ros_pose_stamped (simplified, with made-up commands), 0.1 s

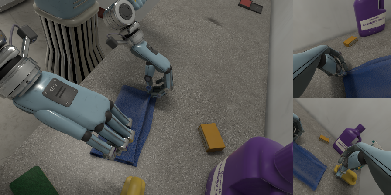R 483 -503 157, 0 0 -100, 98 21 0, 35, tips 16 63 127, 25 115 127, 6 115 128, -11 116 122, -28 118 106. L 516 -248 43, -1 -32 -95, -97 -21 8, 0, tips 16 -79 126, 25 -90 128, 6 -91 127, -11 -90 123, -28 -93 107. Camera 595 -658 518, -15 61 -78, 90 40 15
right_pose: {position: {x: 0.4832, y: -0.5035, z: 0.1572}, orientation: {x: -0.627, y: -0.779, z: -0.001, w: 0.000}}
right_gripper: {position: 0.0355}
right_thumb: {thumb_x: 0.0160, thumb_y: 0.0631, thumb_z: 0.1269}
right_index: {index_x: 0.0246, index_y: 0.1150, index_z: 0.1274}
right_middle: {middle_x: 0.0064, middle_y: 0.1151, middle_z: 0.1275}
right_ring: {ring_x: -0.0112, ring_y: 0.1159, ring_z: 0.1221}
right_little: {little_x: -0.0275, little_y: 0.1182, little_z: 0.1061}
left_pose: {position: {x: 0.5163, y: -0.2475, z: 0.0429}, orientation: {x: 0.772, y: -0.614, z: 0.096, w: 0.131}}
left_gripper: {position: 0.0000}
left_thumb: {thumb_x: 0.0156, thumb_y: -0.0789, thumb_z: 0.1260}
left_index: {index_x: 0.0247, index_y: -0.0897, index_z: 0.1276}
left_middle: {middle_x: 0.0061, middle_y: -0.0905, middle_z: 0.1274}
left_ring: {ring_x: -0.0109, ring_y: -0.0905, ring_z: 0.1225}
left_little: {little_x: -0.0278, little_y: -0.0934, little_z: 0.1067}

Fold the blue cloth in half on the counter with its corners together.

right_pose: {position: {x: 0.4831, y: -0.5037, z: 0.1569}, orientation: {x: -0.627, y: -0.779, z: -0.001, w: 0.000}}
right_gripper: {position: 0.0352}
right_thumb: {thumb_x: 0.0160, thumb_y: 0.0630, thumb_z: 0.1268}
right_index: {index_x: 0.0245, index_y: 0.1148, index_z: 0.1274}
right_middle: {middle_x: 0.0064, middle_y: 0.1151, middle_z: 0.1276}
right_ring: {ring_x: -0.0112, ring_y: 0.1159, ring_z: 0.1220}
right_little: {little_x: -0.0274, little_y: 0.1183, little_z: 0.1060}
left_pose: {position: {x: 0.5216, y: -0.2435, z: 0.0325}, orientation: {x: 0.773, y: -0.614, z: 0.095, w: 0.131}}
left_thumb: {thumb_x: 0.0179, thumb_y: -0.0933, thumb_z: 0.1199}
left_index: {index_x: 0.0215, index_y: -0.0793, index_z: 0.1234}
left_middle: {middle_x: 0.0061, middle_y: -0.0832, middle_z: 0.1244}
left_ring: {ring_x: -0.0109, ring_y: -0.0907, ring_z: 0.1226}
left_little: {little_x: -0.0277, little_y: -0.0940, little_z: 0.1066}
